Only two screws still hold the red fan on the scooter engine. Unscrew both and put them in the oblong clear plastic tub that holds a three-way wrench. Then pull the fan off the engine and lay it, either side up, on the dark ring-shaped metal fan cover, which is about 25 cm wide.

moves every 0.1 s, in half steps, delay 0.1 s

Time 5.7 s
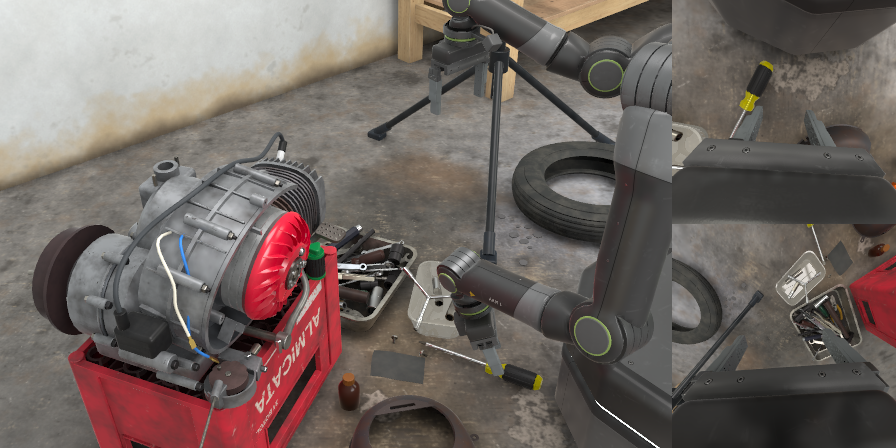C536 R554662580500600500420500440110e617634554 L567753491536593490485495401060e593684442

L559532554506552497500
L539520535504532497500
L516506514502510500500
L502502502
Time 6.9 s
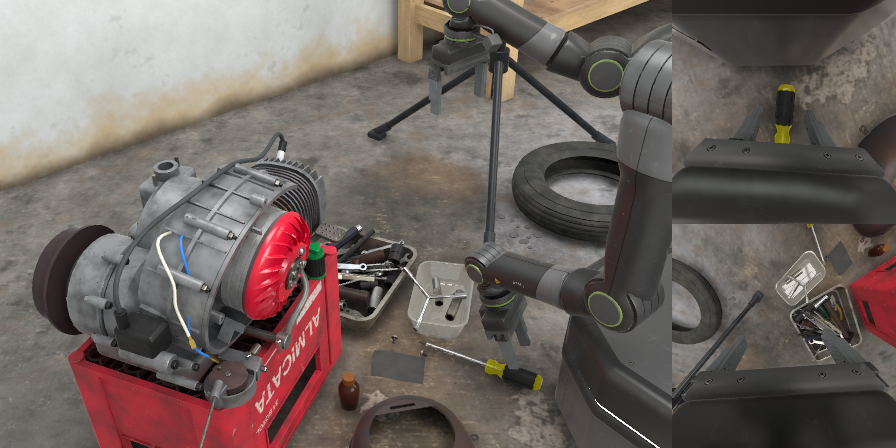C536 R554662580500600500420500440110e617634554 L580764502534592482451500413060e602685457

L497554496
L498540498500500502495
L500526500500500502491
L500516500
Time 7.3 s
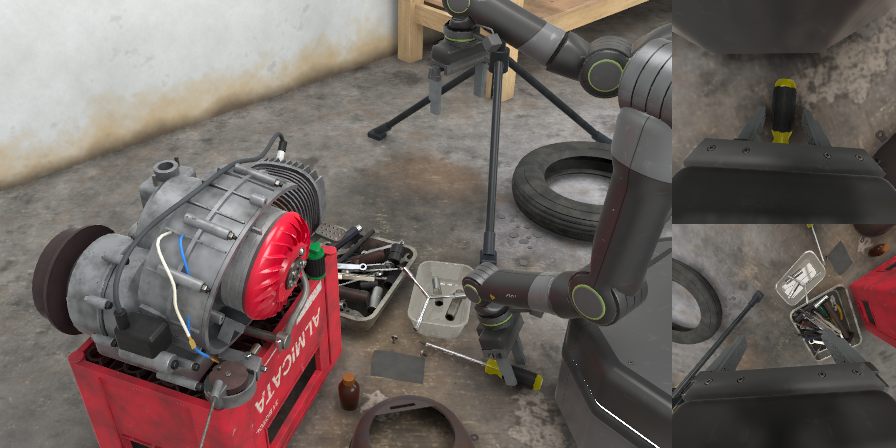C536 R554662580500600500420500440110e617634554 L579775501533592481451500413048e597685461

L500510500502500500495
L500508500
L500506500
hold
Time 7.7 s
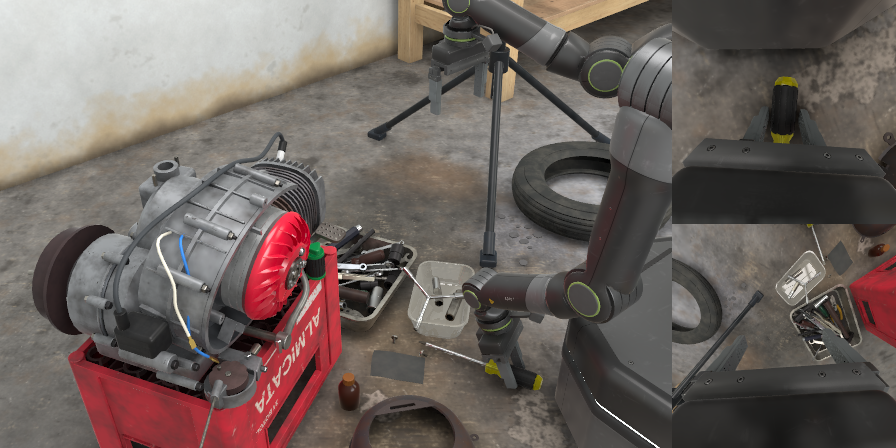C536 R554662580500600500420500440110e617634554 L579777501534592482451501413043e596685462

hold
L500498500500500502460
L500498500500500500460
L500500500500500500469
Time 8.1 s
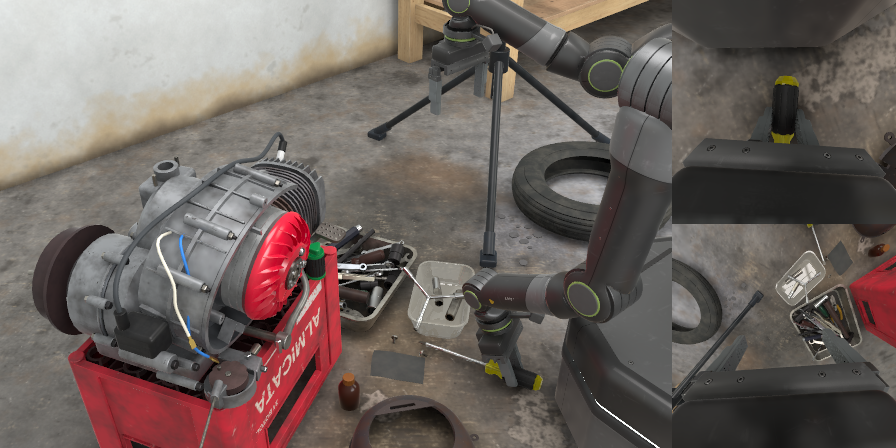C536 R554662580500600500420500440110e617634554 L579778501533593482451500413030e596684462

hold
hold
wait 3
R500512516499482520460 L500468500
R500526530498462539460 L500438500
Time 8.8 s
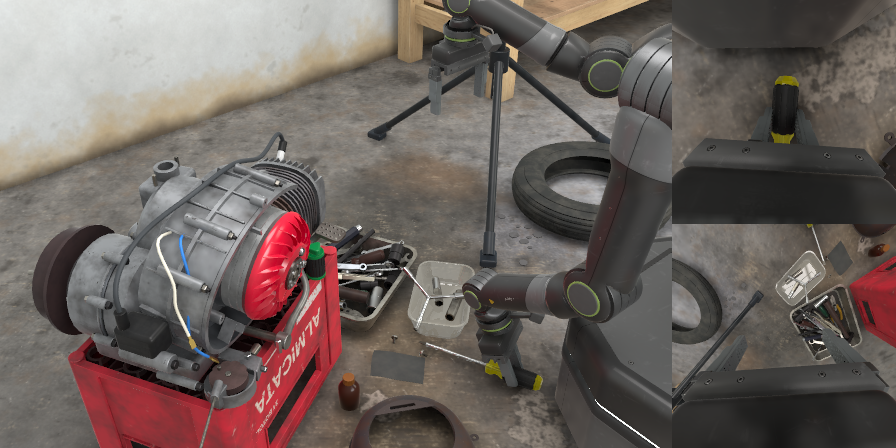C536 R553663580498600500421499438110e617634554 L579777501533593482451500413030e595684462

R505534532501456544460 L502428500
R505532523505456546460 L500428502500500498500
R509534517507458547469 L499430518505496493500
R512534512509460547500 L499434536510492486500
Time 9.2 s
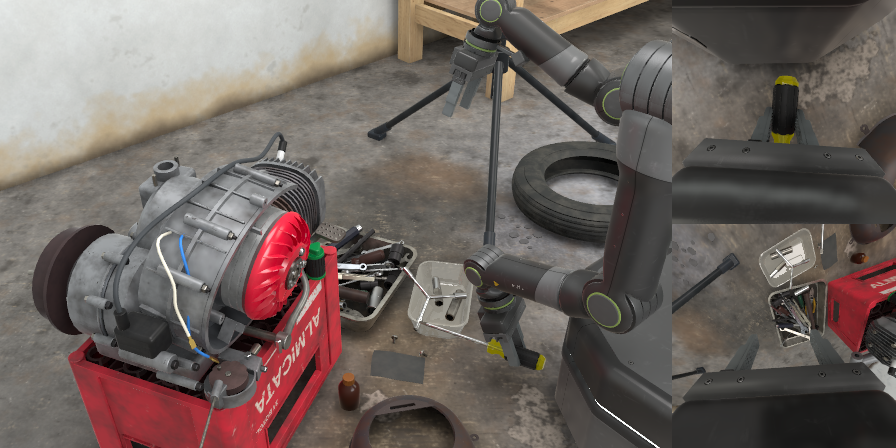C536 R554670586466594495450477416070e627649554 L579762502534593483452502412030e601685457

R515532506511460547500 L500436553517490479500
R516532500513460547500 L501436564522488472500
R519532495515462546500 L506434566524486470500
R521530491515462548500 L512432565524484470500
